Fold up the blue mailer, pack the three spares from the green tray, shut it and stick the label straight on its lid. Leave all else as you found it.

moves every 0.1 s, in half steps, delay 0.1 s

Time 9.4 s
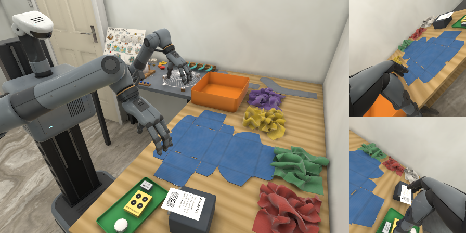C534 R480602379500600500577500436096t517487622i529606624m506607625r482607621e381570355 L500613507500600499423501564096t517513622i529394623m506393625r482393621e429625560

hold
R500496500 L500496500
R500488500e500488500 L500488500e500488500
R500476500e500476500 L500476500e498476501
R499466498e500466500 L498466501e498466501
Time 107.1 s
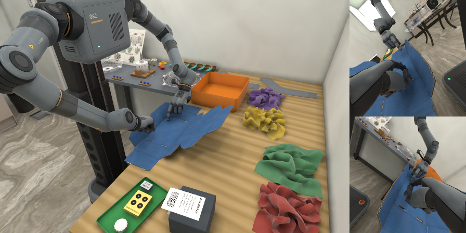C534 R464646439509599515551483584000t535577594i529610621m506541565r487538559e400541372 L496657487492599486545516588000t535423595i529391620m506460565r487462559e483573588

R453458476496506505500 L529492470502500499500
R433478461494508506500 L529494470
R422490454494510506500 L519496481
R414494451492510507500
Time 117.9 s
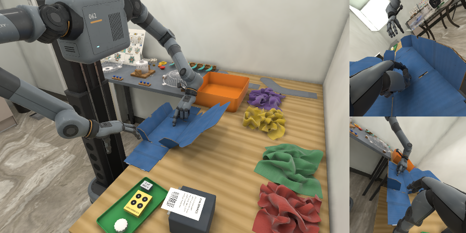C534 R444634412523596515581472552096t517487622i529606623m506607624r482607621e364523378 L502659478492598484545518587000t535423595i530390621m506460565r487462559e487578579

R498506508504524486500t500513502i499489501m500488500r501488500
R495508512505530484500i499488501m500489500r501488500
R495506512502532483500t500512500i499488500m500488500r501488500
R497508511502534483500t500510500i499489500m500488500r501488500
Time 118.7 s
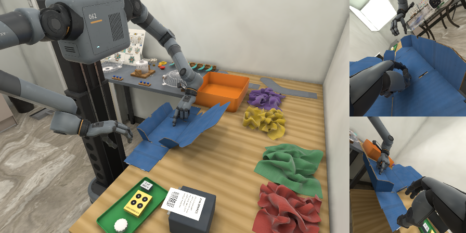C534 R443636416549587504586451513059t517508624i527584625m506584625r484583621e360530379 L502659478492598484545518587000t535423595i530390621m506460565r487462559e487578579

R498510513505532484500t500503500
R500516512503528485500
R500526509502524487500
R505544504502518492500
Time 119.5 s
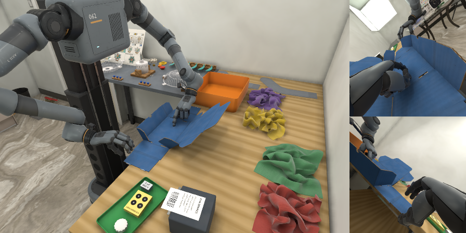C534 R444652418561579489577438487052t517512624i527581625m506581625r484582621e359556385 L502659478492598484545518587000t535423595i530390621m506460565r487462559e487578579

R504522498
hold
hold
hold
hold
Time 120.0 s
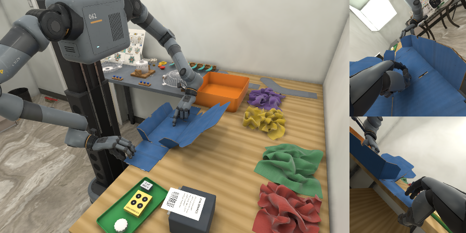C534 R444656418561579490578438487052t517512624i527581625m506581625r484582621e360561387 L502659478492598484545518587000t535423595i530390621m506460565r487462559e487578579

R519500489
R535500481
R540498481
R536492483e519496489
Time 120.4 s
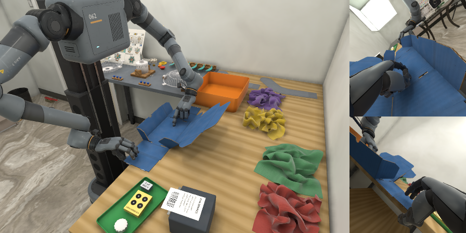C534 R449656415561579490578438487052t517512624i527581625m506581625r484582621e361561386 L502659478492598484545518587000t535423595i530390621m506460565r487462559e487578579

R525480487500498500500
R513466495500494500500
R509448504500488500500
R509436509500480500500
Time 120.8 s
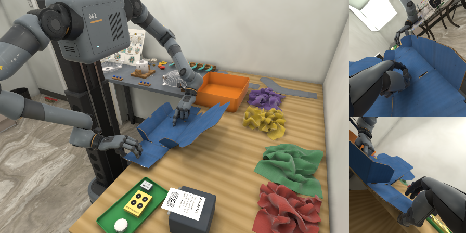C534 R453651414561579492578438490053t517511624i527581625m506581625r484582621e363558384 L502659478492598484545518587000t535423595i530390621m506460565r487462559e487578579

R511436517500472500500
R514444522500466500500
R517450527501464502500t499502499
R520454532501464502500
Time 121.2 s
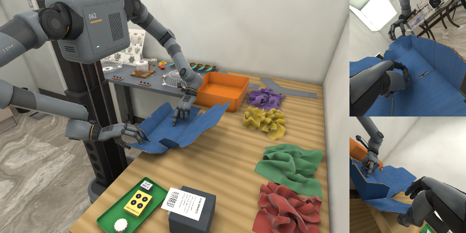C534 R455638418561579505578438507053t517511624i527581625m506581625r484582621e363546380 L502659478492598484545518587000t535423595i530390621m506460565r487462559e487578579

R524454539501462502500t499503499
R526456547500462504500
R530462554498464505500
R535466560498464505500r500499500
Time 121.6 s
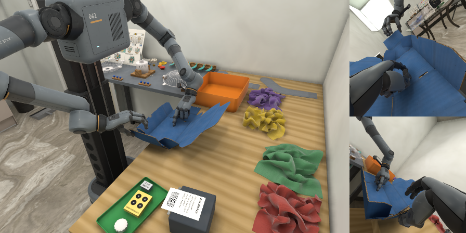C534 R459628428556580521575441529052t516512623i527581625m506581625r484582621e364538378 L502659478492598484545518587000t535423595i530390621m506460565r487462559e487578579

R539474568496466509500
R541486567495470512500t501501501i500498500m500497500r500497500e543520488
R533496553494480510500t501506500i500497499m500498499r501494500e553512485
R524500539496490509500t501508500i500496499
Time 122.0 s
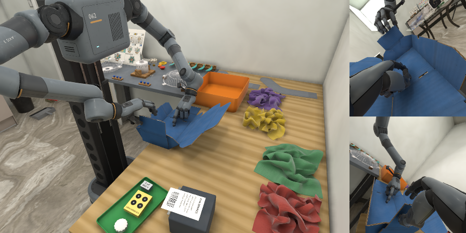C534 R467624442544585530570447548051t516512623i527580625m506580625r484580621e371540376 L502659478492598484545518587000t535423595i530390621m506460565r487462559e487578579

R518500533496494509500i500497500m500499500r500495500
R518504529494494510500t501500500i500501500r500503500 Li498515505
R519506526494496510500
R521508530492496511500i500502500
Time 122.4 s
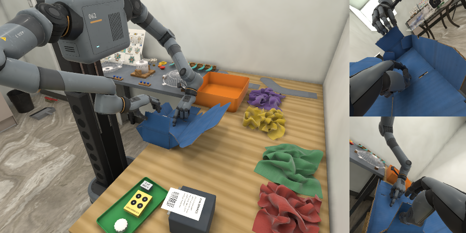C534 R470624449537588528570453554045t516516623i526577624m506579624r485576621e386538372 L502659478492598484545518587000t535423595i530390621m506460565r487462559e487578579

R521512530491496512500t501499500r500501500 Li499514504
R515510519494498510500 Li499513504
R506504506t502500501i500501500m500502500r500501500
R494498489504502495500
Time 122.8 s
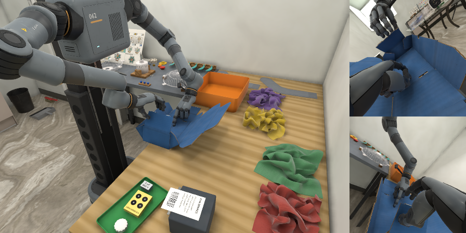C534 R473626454531592524572461557050t516512623i526579624m506578625r485579621e403533371 L502659478492598484545518587000t535423595i530390621m506460565r487462559e487578579

R486492474509502491500t503500501i500502500m500502500r500502500 Li499513504
R480492463509506488500
R481496460509508488500m500501500 Li499513503
R482498462508508489500t501500500r500501500e399524516
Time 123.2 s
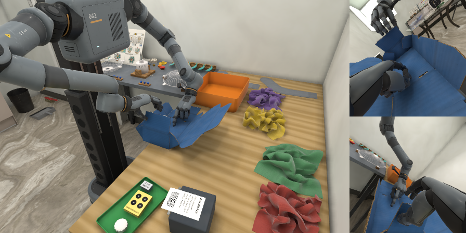C534 R470624448537588528571453553052t518512624i527580624m506580625r484581621e390536371 L502659478492598484545518587000t535423595i530390621m506460565r487462559e487578579

R482496462508508489500e413516520 Li499513503
R481500456508512489500t500500499 Li499514504
R472506445508520489500t499500499
R465512440506526490500
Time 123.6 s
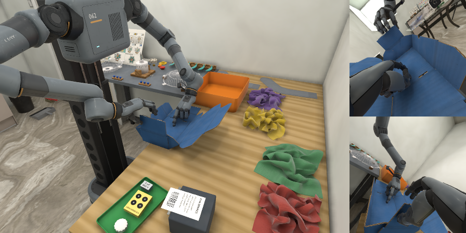C534 R465624439546584529571445545052t518512624i527581624m506581625r484581621e372539375 L502659478492598484545518587000t535423595i530389620m506460565r487462559e487578579

R459518445504528491500 Li498515504
R452514462502524495500
R446502484501514497500 L502518508
R456496499500506500500
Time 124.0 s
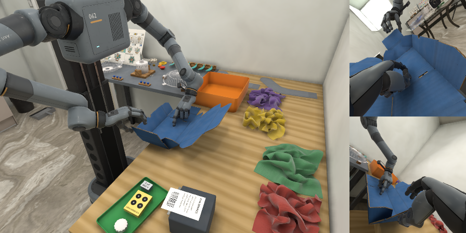C534 R455626429555580522574440530052t517512623i527581624m506581625r484581621e364535377 L502659478492598484545518587000t535423595i530390620m506460565r487462559e487578579

R480498502e480494509 Li498515504e501502497
Re476506511
Re479512511
Re481510511 Li498516505
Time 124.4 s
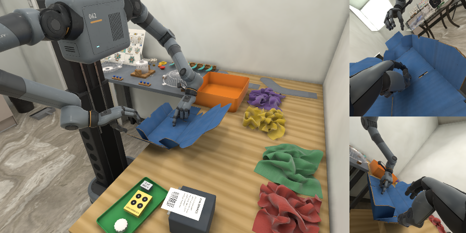C534 R451625429556580521575441529052t517512623i527581624m506581625r484581621e359533380 L502659478492598484545518587000t535423595i530390620m506460565r487462559e487578579

Re479510511
Re474512514
R501502502t499502500i500499500m500499500r500499500e475516516
R500502516501508502500t499505500i500495500m500495500r500495500e469518519
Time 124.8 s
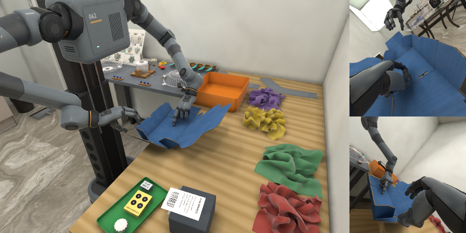C534 R451626429556580521575441529052t517512623i527581624m506581625r484581621e355535382 L502659478492598484545518587000t535423595i530390621m506460565r487462559e487578579

R498502533501518506500e447536540
R499512539499520510500t500505500i500495500m500495500r500495500e422562570
R502514533499518510500t500504500i500495500m500495500r500495500e411574596
R506500524500516504500t500504500e432560592
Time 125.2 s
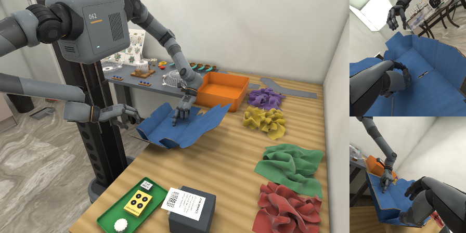C534 R450628436553583515581445520042t517517623i526575624m506576625r485576621e343544391 L502659478492598484545518587000t535423595i530390621m506460565r487462559e487578579

R510494522501514502500t501500500i500499500m500499500e470534549
R512502526500516504500t501509498i500495499m500497499e497528520
R514512538501524511500t500502500i500500501m500499500e499544528
R516514550500530513500t500507499i500496499m500498499e491564559 L502520508
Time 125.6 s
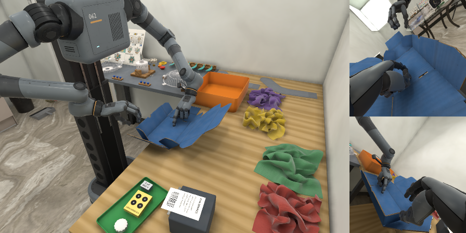C534 R452627441553585508584447508033t517522623i526571624m506572624r485573621e335554404 L502659478492598484545518587000t535423595i530390621m506460565r487462559e487578579

R515514558500532513500t499497501i500502500m500501500e484572588
R515516558500534513500e489570604
R516516555500534513500i500503501m500501501e495564617
R518514554500534513500e500552630
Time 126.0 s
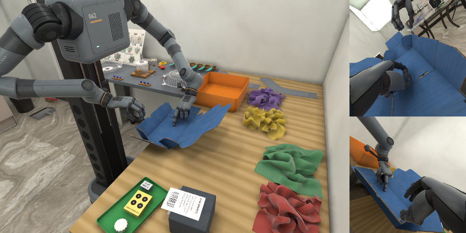C534 R455631453545589497588455486034t517522623i526572624m506572624r485573621e332569422 L502659478492598484545518587000t535423595i530390621m506460565r487462559e487578579

R518514554500534513500e508540639
R519514556500534513500e517526643
R519514556502534512500e526516636
R519510547500530509500e531510602
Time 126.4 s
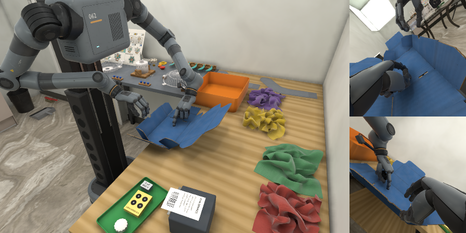C534 R458634465533593487586464463035t516521623i526573625m506572625r485573621e334578452 L502659478492598484545518587000t535423595i530390621m506460565r487462559e487578579

R512504526500516504500
R506500506501504502500
R501502497
hold
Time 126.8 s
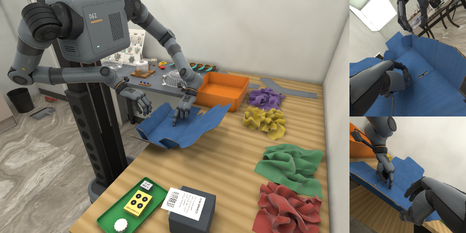C534 R460635470529594484582467454035t516521623i526573625m506572625r485573621e339579465 L502659478492598484545518587000t535423595i530390621m506460565r487462559e487578579

hold
R511522494498500496500
R518542490497500495500
R521548489496500493500 Li498516504
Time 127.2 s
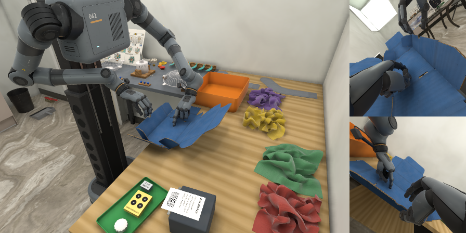C534 R461638469530594483582465454035t516521623i526573625m506572625r485573621e339580465 L502659478492598484545518587000t535423595i530390621m506460565r487462559e487578579

R518546488496500493500t500503500i500496500m500497500r500497500
R515536490497500495500t500505500i499494500m500495500r500495500
R512528493498500496500m500495500
R509516495t500504500i499494500m500495500r500495500
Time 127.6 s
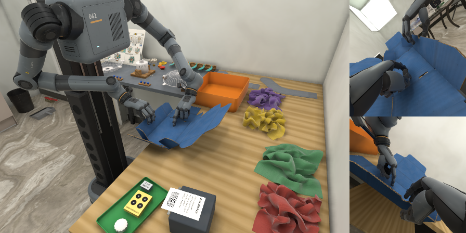C534 R464647467535592481580461455028t516524623i525569625m506569625r485569621e343584464 L502659478492598484545518587000t535423595i530390621m506460565r487462559e487578579

R504508498t500504500i499494500m500495500r500495500
R502504499500500500500i499494500m500495500r500495500
Rt500504500i499493500m500495500r500495500
Rt500504500i499494500m500495500r500495500
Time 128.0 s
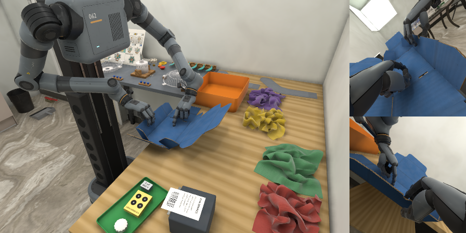C534 R465649466535592481580460455018t517528623i525562625m506563625r486564621e344585464 L502659478492598484545518587000t535423595i530390621m506460565r487462559e487578579

Rt500504500i499493500m500494500r500495500
Rt500504500m500494499r500495500 Li498515504
Rt500504500i500499499m500494500r500495500
Rt500504500m500495500r500495500
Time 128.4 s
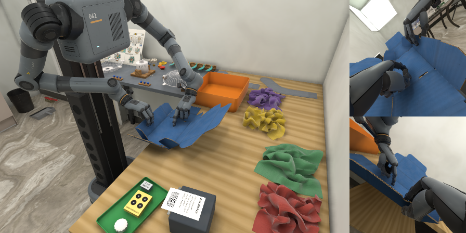C534 R465649466535592481580460455007t517533623i524556626m506556624r486558621e344585464 L502659478492598484545518587000t535423595i530390621m506460565r487462559e487578579

Rt500505500m500496500r500495500
Rt500505500m500501500r500496500
Rt500501500m500499499r500496500
Rt502513495i499493497m500494497r500497499
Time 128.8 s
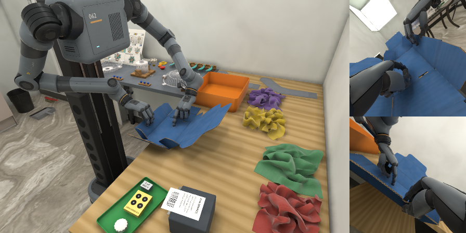C534 R465649466535592481580460455003t516536624i524557624m506554625r487553621e344585464 L502659478492598484545518587000t535423595i530390621m506460565r487462559e487578579

Rt503525488i499485494m500490495r500495498
R504500498t505533483i498482492m500488494r501493497
R505498497504500507500
R509498495508500514500
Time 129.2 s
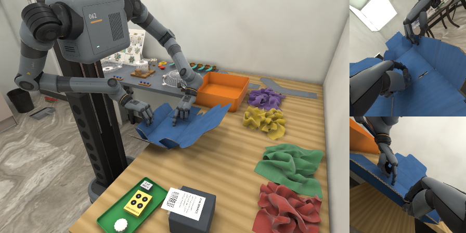C534 R465649466535592481580460455000t516539623i524552623m506553624r487552621e344585464 L502659478492598484545518587000t535423595i530390621m506460565r487462559e487578579

R511498494510502518500
R511498494511502519500
R511498494511500519500
R511498494512500518500e522520481
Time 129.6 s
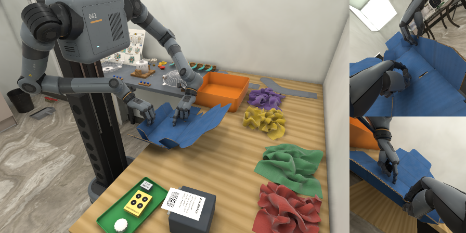C534 R466648466522597487584474453000t516539623i524552623m506553624r487552621e347587462 L502659478492598484545518587000t535423595i530390620m506460565r487462559e487578579

R511500494511502517500e527524470
R511500494510502518500
R511500494511500519500
R511500494511500519500e532520480
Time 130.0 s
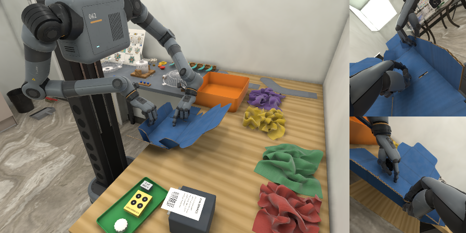C534 R468647465510599494587489452000t516539623i524552623m506553624r487552621e353592457 L502659478492598484545518587000t535423595i530390621m506460565r487462559e487578579

R511502494510500518500e536522469
R511502494510502518500e536520478
R511502494512502518500e539520479
R511502494511502517500e539518472
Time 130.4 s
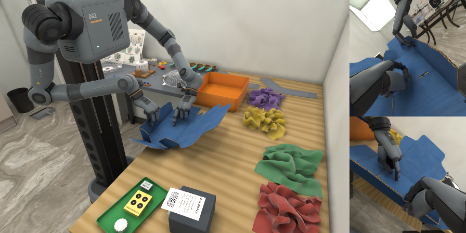C534 R469647464497600502587503452000t516538623i524552623m506553624r487552621e360596452 L502659478492598484545518587000t535423595i530390620m506460565r487462559e487578579

R507502496506502511500e525512479
Re511504494
R502502499501500502500
Rr501493496
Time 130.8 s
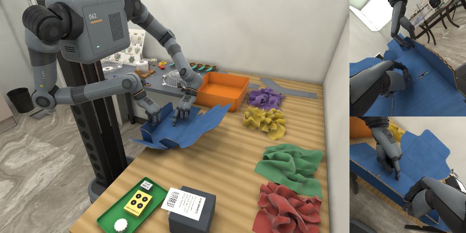C534 R470647464491599505587510452000t516538623i524552623m506553624r487552621e365599448 L502659478492598484545518587000t535423595i530390620m506460565r487462559e487578579

hold
L502516508
L502500508
L502478508
L507458512
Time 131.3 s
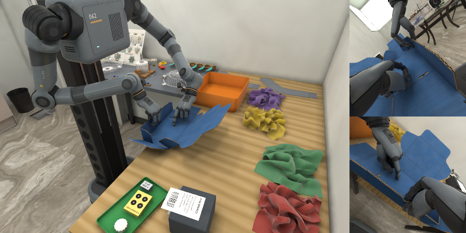C534 R470647464491599505587511452000t516538623i524552623m506553624r487552621e365599448 L502658478492598485545517588000t535423595i529393622m506460565r487462559e487578579

R501502497 L511442519i500500501
R504502486 L515432533504498498500i501491498
R506502474 L519430544504498498500i501487496
R509502466 L521444559505494497500i501492497
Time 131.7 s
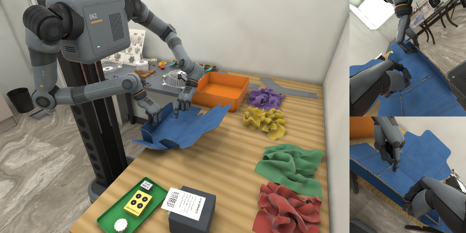C534 R471647463491599505587511452000t516538623i524552623m506552624r487551621e365599447 L505647483494599488545514588000t535423595i528401624m506460565r487462559e489570586

R510502465e507502496 L519460569508490498500i501494498
R510502467e502500524 L512472573510488497500
R508502468e498496551 L500478571511488494500
R508502468e501494565 L470488549511488494500
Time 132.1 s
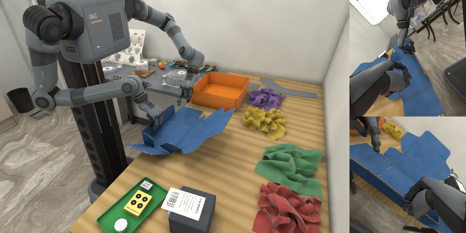C534 R473647456491599506587511452000t516538623i524552623m506552624r487551621e366599448 L509637498497600492539508592000t535423595i529391621m506460565r487462559e486557596

R508502468e507492571 L443494522510490497500
R509502466e513490575 L455498504
R508502468e518488570
R506502481e513490545 L499502498502500499500
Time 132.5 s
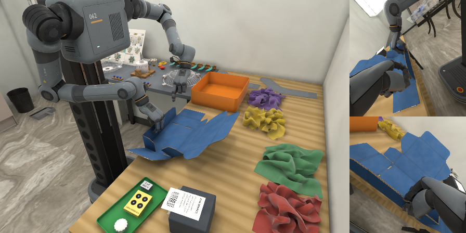C534 R474647449491599506587511452000t516538623i524552623m506552624r487551621e367598462 L501635505500600498533502594000t535423595i529390621m506460565r487462559e482548602

hold
hold
hold
hold
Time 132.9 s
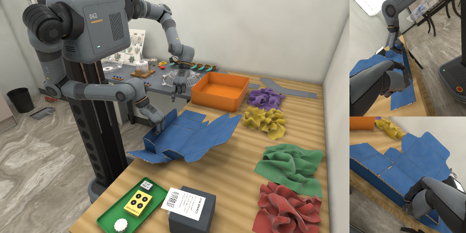C534 R475647447491599505587511452000t516539623i524552623m506552624r487551621e368596468 L501635505501600499533501594000t535423595i529390621m506460565r487462559e482548602

hold
R500504500 L500500500
R500506500
R500508500
R500510500
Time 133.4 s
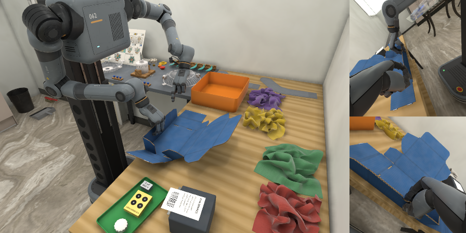C534 R475647447491599505587510452000t516538623i524552623m506552624r487551621e368596468 L501635505501600499533501594000t535423595i529390621m506460565r487462559e482548602

R502512499502502504500
R502512499503502505500
R504510498502500508500m500491496r500495497
R504510498503500510500
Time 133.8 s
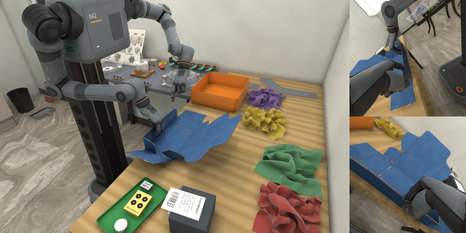C534 R475647446489599506587513452000t516538623i524552623m506552624r487551620e369597468 L500635505501600499533501594000t535423595i529390621m506460565r487462559e482548602

hold
R500512500502502504500
hold
hold
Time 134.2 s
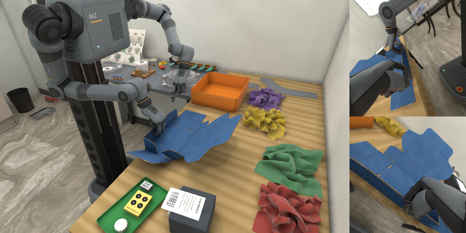C534 R476647446486599508586516452000t516538623i524552623m506552624r487551620e372598468 L500635505501600499533501594000t535423595i529390621m506460565r487462559e482548602

hold
L506534494498502501500
L510568490496502505500
L511580487496502505500
L513576486495504503500
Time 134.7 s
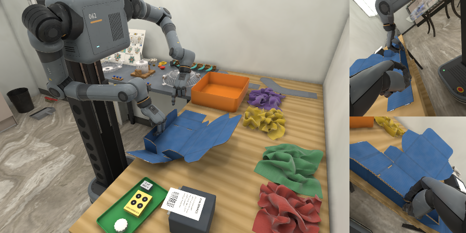C534 R476647446486599508586516452000t516538623i524552623m506552624r487551620e372598468 L501642504499600498534503594000t535423595i529390621m506460565r487462559e482555600

L526550477
L541524466
L544508455
L539502447
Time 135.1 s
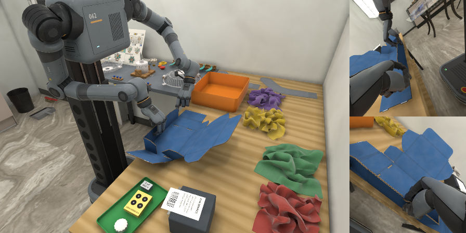C534 R476647446486599508586516452000t516538623i524552623m506552624r487551620e372598468 L506653499498600495535505593000t535423595i529390621m506460565r487462559e484565593

L526502440500498500500
Ri499486493r500496498 L513502436
L493500438i500499499
L477500442
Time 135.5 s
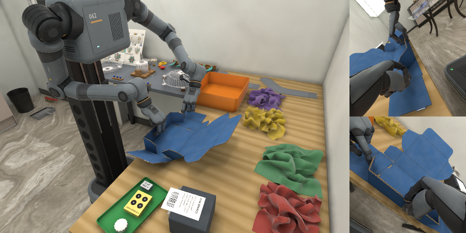C534 R476647446486599508586516452000t516538623i524552623m506552624r487551620e372598468 L512654486498600495535505593000t535423595i529391621m506460565r487462559e489572584

L468502454i500498499
L467502468
L477500483
L489500492
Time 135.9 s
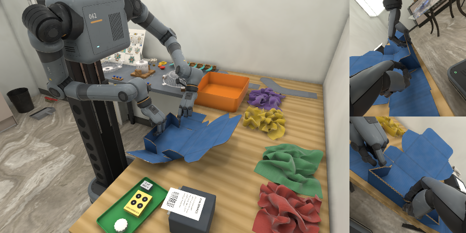C534 R476647446486599508586516452000t516538623i524552623m506552624r487551620e372598468 L506654476498600495535505594000t535423595i529390621m506460565r487462559e489577579

L500502500i500498500
L507502505
L521500518
L536498533i500499499
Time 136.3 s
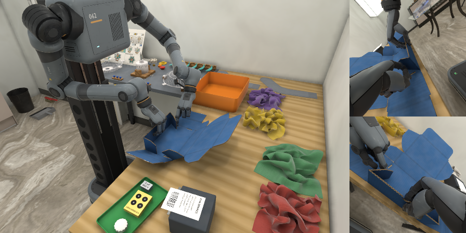C534 R476647446486599508586516452000t516538623i524552623m506552624r487551620e372598468 L504654476498600495535505594000t535423595i530389621m506460565r487462559e488577579

L550494546496500502500i500498499
L561490553493498504500i500501500
L571486555489496504500
L582486546489494504500
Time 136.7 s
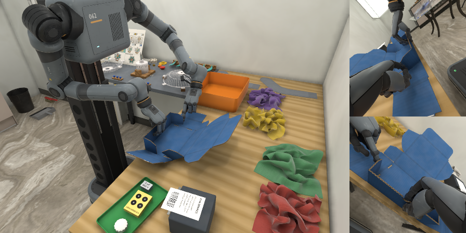C534 R476647446486599508586516452000t516538623i524552623m506552624r487551620e372598468 L514653485497600492534508594000t535423595i530388620m506460565r487462559e490572583

Rt507532483 L594496522493496504500
L601506497
L594510476
L584512466500500500500
